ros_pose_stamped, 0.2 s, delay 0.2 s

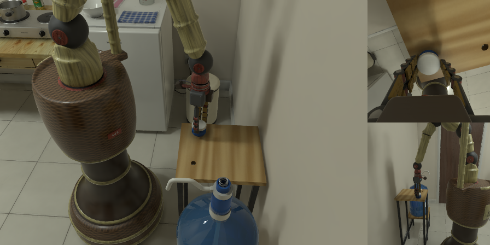R 401 269 49, 0 0 -100, 49 -87 0, 56. Base. Camera 1001 -329 853, -55 48 -69, 66 75 -1
pose: {position: {x: 0.4013, y: 0.2689, z: 0.0494}, orientation: {x: 0.968, y: 0.252, z: 0.000, w: 0.001}}
gripper: {position: 0.0556}
base: {forward: 0.0000, left: 0.0000, turn_left: 0.000}

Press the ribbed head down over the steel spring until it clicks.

pose: {position: {x: 0.4014, y: 0.2685, z: 0.0863}, orientation: {x: 0.968, y: 0.252, z: 0.000, w: 0.002}}
gripper: {position: 0.0490}
base: {forward: 0.0002, left: 0.0001, turn_left: 0.000}
